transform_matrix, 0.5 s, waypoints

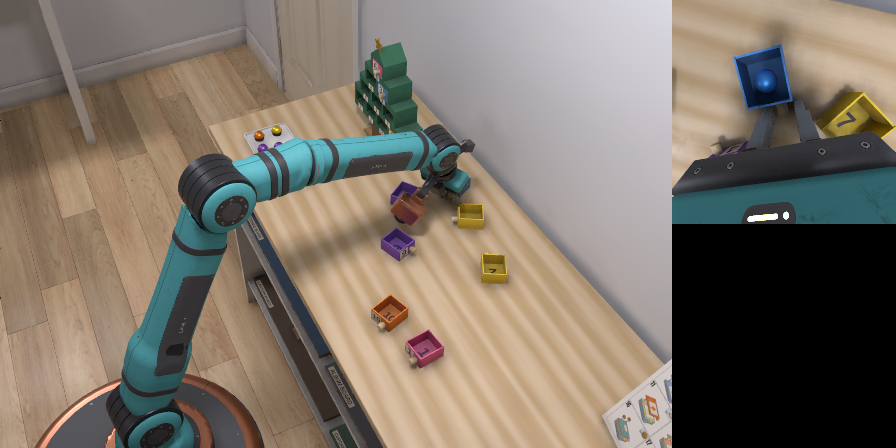R 929 -112 19, 35 6 -93, 16 -99 0, 29. Base. Camera -168 -968 1322, 45 54 -71, 75 -67 -3
matrix: 0.921 0.163 0.354 0.929 0.154 -0.987 0.055 -0.112 0.358 0.004 -0.934 0.019; gripper: 0.029
base: 0.000 0.000 0.000

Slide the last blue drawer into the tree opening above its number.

matrix: 0.923 0.155 0.353 0.929 0.145 -0.988 0.053 -0.112 0.357 0.003 -0.934 0.019; gripper: 0.000
